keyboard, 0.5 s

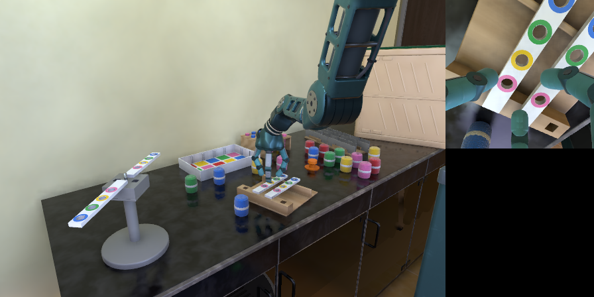R 142 394 883, 0 100 0, 73 0 -69, 47, tips 0 -33 153, 27 16 152, -28 16 152. Base. Camera 475, -1 32 95, 100 4 0

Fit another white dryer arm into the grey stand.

> f34 x1
